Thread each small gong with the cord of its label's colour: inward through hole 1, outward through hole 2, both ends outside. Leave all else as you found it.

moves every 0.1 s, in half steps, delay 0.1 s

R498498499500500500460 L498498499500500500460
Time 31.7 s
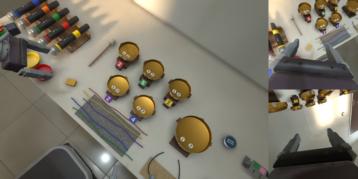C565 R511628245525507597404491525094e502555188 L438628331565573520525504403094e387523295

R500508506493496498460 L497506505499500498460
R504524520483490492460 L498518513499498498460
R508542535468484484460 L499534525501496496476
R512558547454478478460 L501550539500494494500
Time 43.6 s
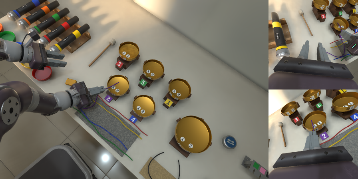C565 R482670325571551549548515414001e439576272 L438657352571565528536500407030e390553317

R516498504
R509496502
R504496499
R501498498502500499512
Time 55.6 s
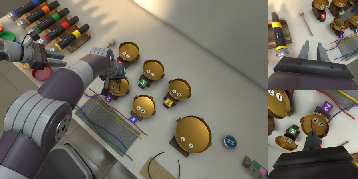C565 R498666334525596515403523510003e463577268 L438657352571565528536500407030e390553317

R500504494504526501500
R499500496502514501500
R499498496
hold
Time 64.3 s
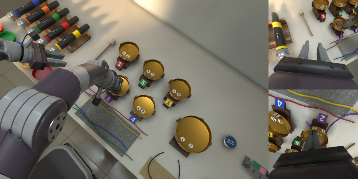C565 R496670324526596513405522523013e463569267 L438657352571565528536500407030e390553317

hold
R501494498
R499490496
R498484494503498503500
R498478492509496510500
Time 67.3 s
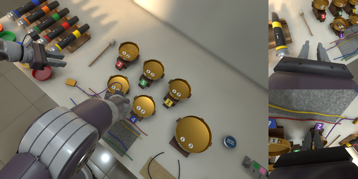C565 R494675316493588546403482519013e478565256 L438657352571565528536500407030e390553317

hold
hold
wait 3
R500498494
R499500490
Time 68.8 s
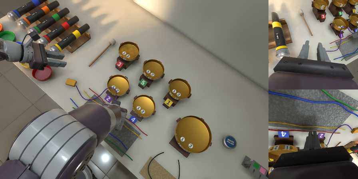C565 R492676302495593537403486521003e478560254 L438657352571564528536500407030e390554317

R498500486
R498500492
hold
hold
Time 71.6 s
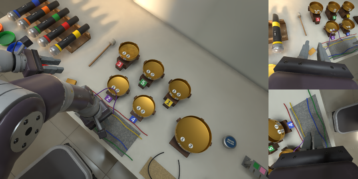C565 R486668285529595487427513433013e461550262 L440647339569564534544500410030e393543306

R496494478457456467500
R495494483464466475500
R496496487474478483500
R499498490485488490500
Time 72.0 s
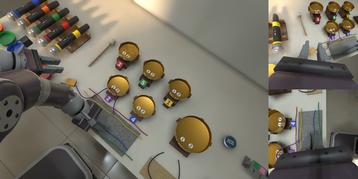C565 R485667281553580474452503413013e450557267 L440647340569564534544500410030e393543306

hold
hold
R505506494
R514514490
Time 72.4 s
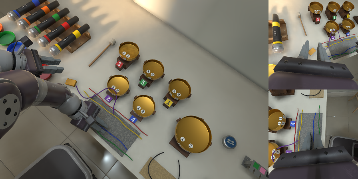C565 R485667280557578472455501411013e448559268 L440647340569564534544500410030e393543306

R528528481500498500500
R537538479
R536540479500498500500
R530536483500498500500
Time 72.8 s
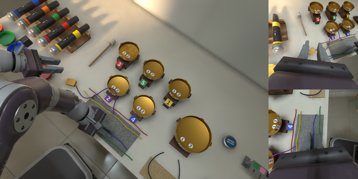C565 R493675276557578472456500410013e454565269 L440647340569564534544500410030e393543306

R521530486
R512522492
R507514496
R503508497
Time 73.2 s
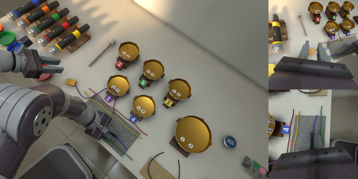C565 R496680275557577472456500410013e457570269 L440647340569564534544500410030e393543306

hold
hold
R501504498500500500488
hold
hold
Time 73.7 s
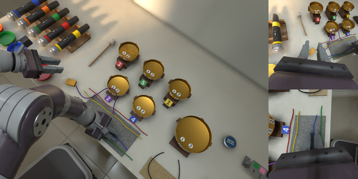C565 R496680275557577472456500410003e457570269 L440647339569564534544500410030e393543306

hold
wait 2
R501496498501496502500
R500484500502492501500
R499464504502486499500
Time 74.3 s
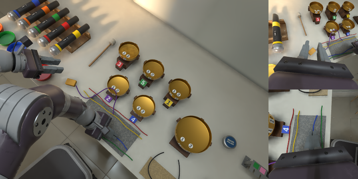C565 R496680275557578473458500409002e457568268 L440647340569564534544500410030e393543306

R496450509502480499500
R491454513502472499500
R490468515504464499500
R487480518505456496500
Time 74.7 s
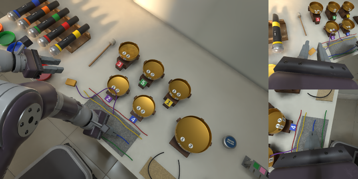C565 R495672277560578483472501404002e455560267 L440647339569564534544500410030e393543306

R485486519504450493500
R483490520504450491500
R481490520504450491500 L503498495
R480488523505448488500 L514502492500504500500
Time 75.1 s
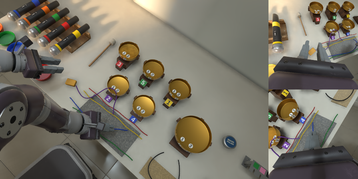C565 R492669282565575508507504400002e451557265 L440647340569564534544500410030e393543306

R480488523504448484500 L525506486501508498500
R484490517504460486500 L532508482501510498500
R489492512503472489500 L534508482501510498500
R492494509502478491500 L534506482501510498500
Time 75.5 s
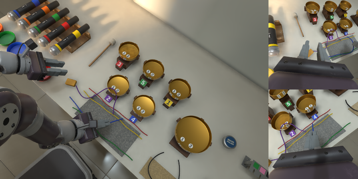C565 R488666287565568533541504409002e449558265 L445648337571563531540500408030e396545306

R493494510502480491500 L534508482501512496500
R498494509504480491500 L545510476501514496500
R505496511503480489500 L562516469501518496500
R518498511502484491500 L573518464502522493500
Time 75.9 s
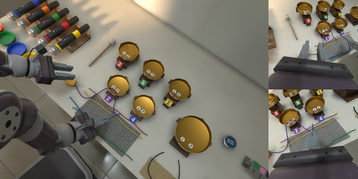C565 R487665289564563544556502417002e449559263 L453651334575561525531500405030e401548306

R530502510 L577518463502524491500
R529504508 L564516469502520493500
R523502506 L543510477503514495500
R511498501 L523502485501508496500
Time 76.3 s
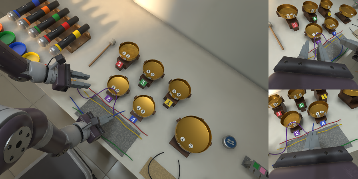C565 R492666292563561549561500421002e454562258 L469655327581557513516500401030e410556305

L508498493
hold
hold
hold
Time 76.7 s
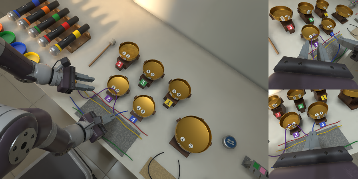C565 R493666292563561549561500421002e455562258 L472656325582556510512500401030e411557304

hold
R504496499
R506492498
R510486499e507490488 Le501500502
R513484500e510486485
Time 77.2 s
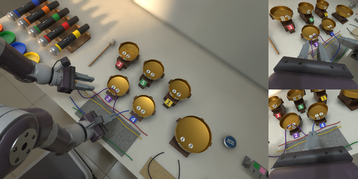C565 R494665293563561549561500421002e455561258 L472656325582556510512500401030e411557305

R513484500
R508488500
hold
hold
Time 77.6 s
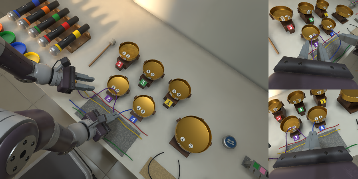C565 R496662293563561549561500421002e457559256 L472656325582556510513500401030e411557305

hold
R501498498
R504498499
R506498500
R507498502
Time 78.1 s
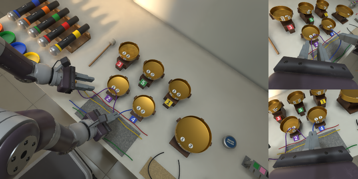C565 R497662293563561549561500421002e457559256 L472656325582556510513500401030e411557305

R509502502
R511504503
R514506504
R516508504
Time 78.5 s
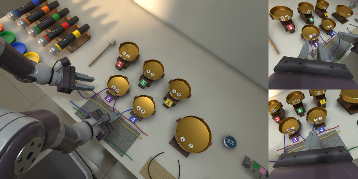C565 R499663294563561549561500421002e459560255 L472656325582556510513500401030e411557305

R518512505
R519512507
R516508506500498500500
R509504504
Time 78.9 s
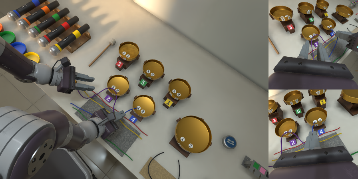C565 R504666296563561549561500421002e462563256 L472656325582556510513500401030e411557305

R504500501
hold
hold
R504500501
R512502505
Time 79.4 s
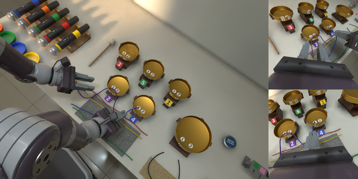C565 R505667296562561549562500421002e463563256 L472656325582556510513500401030e411557305

R522506510500502500500
R527508515
R528506519
R525504515
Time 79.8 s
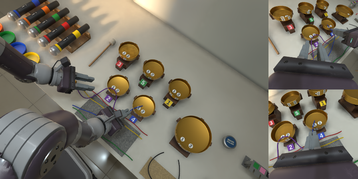C565 R509668299563561549561500421002e466566256 L472656325582556510513500401030e411557305

R517500509
R510500505
hold
R500498500502500499511
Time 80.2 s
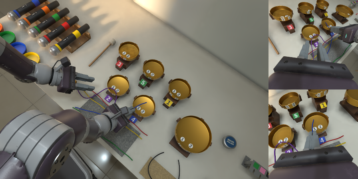C565 R513669302563561549561500421002e468568256 L472656325582556510513500401030e411557305

hold
hold
hold
hold
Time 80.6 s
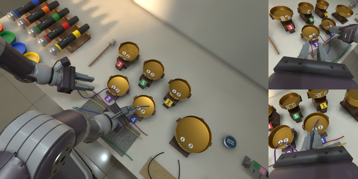C565 R514669302563560549561500421013e468568256 L472656325582556510513500401030e411557305

hold
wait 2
R499492498
R499486496
R497476497497502503500
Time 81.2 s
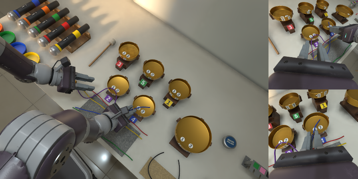C565 R514669302563560549561500421013e468567256 L472656325582556510513500401030e411557305

R497468497495502510500
R502474499491506519500
R511486501486510529500
R513492502481510535500
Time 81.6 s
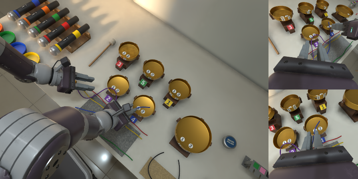C565 R513664302559567545559502419013e468560254 L472656325582556510512500401030e411557305

R514496504478510538500e524476497
R510496505482510532500
R502496506488508524500
R504496499490506515500
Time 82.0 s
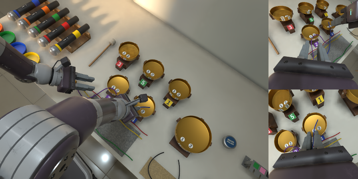C565 R517663303541586529551504414013e474553255 L472656325582556510513500401030e411557305

R506498498491504513500
R506496498491506513500
R504496499492506515500
R507496502487508520500
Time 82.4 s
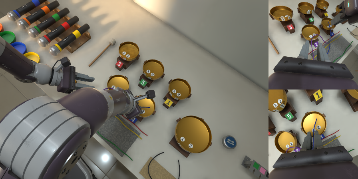C565 R518663303534591522547504412013e476553256 L472656325582556510513500401030e411557305

R507496504480512531500
R502496506479512535500
R499496504486508525500
R501496502493504512500
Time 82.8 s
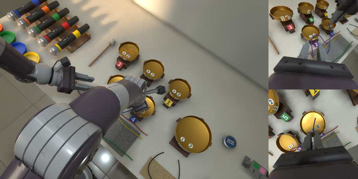C565 R519662304516598508540501408013e480560256 L472656325582556510513500401030e411557305

R499496498
R497496497499500502500
R499496498500500500500
hold
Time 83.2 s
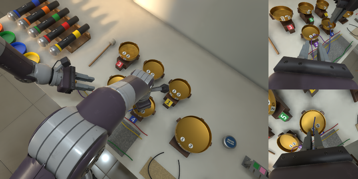C565 R519662305510599504538500407013e481564256 L472656325582556510513500401030e411557305

R499502498503502503500
R499506496509504508500
R500514494516508518500
R502522493525514528500
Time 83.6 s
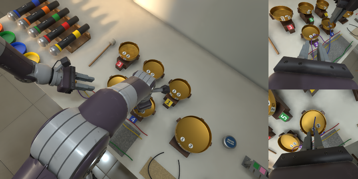C565 R520663305507600506537503407013e482564256 L472656325582556510513500401030e411557305

R503526495527516529500
R501526496524514526500
R500522500518508520500
R497522503509504510500
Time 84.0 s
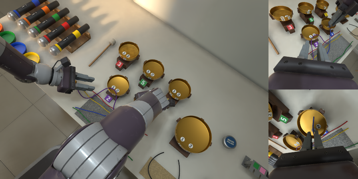C565 R520668304489597524524526406013e490568250 L472656325582556510513500401030e411557305

R497518503504502505500
R494512502
R498504501502500499500
hold
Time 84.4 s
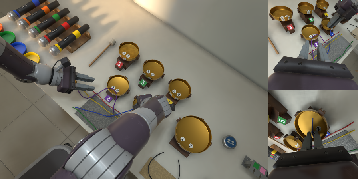C565 R520672305484595528520531407013e492573250 L472656325582556510513500401030e411557305

R499500498500500500487
hold
hold
hold
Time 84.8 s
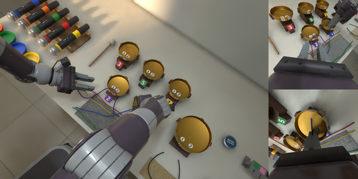C565 R520673305484595528520531407003e492574250 L472656325582556510513500401030e411557305

hold
hold
hold
R502496501500506500500
R509492504500512500500
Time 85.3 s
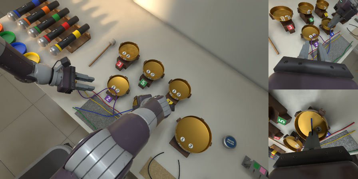C565 R520673305485595528520531407003e492574250 L472656325582556510513500401030e411557305

R519486507498520501500
R526484509498528501500
R529482512499534502500
R529480514499538502500
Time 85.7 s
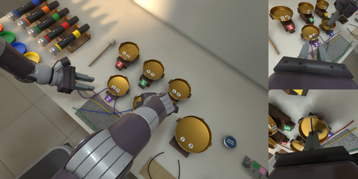C565 R525670308489595530500530405003e492575249 L472656325582556510513500401030e411557305

R524482510497542505500
R514488506496548507500
R503492503493556510500
R494496500491560513500
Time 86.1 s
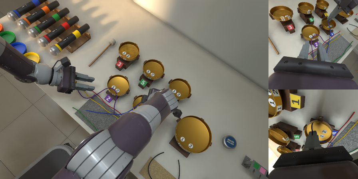C565 R529668309494595529469526409003e492575250 L472656325582556510513500401030e411557305

R491498496492562515500
R491498496492566515500
R491502496492568515500
R489504497492568515500
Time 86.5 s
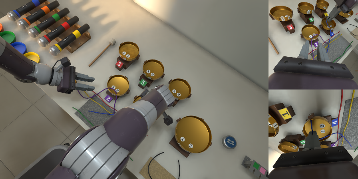C565 R528667309497597525427516433003e490574251 L472656325582556510513500401030e411557305

R489504497494568514500
R491504496493566512500
R493504496495562510500
R494504495496556507500
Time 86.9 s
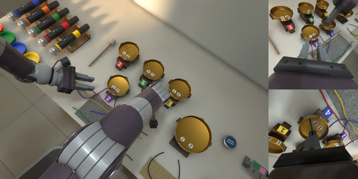C565 R526669309500598521402504482003e488574253 L472656325582556510513500401030e411557305

R496504495497542505500
R496504495499528504500
R499500496501514502500
R499498498500504500500
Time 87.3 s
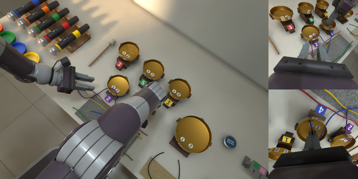C565 R525670308501598519400501504003e488574253 L472656325582556510513500401030e411557305

hold
hold
R499494498497506497500
R501492498494514495500
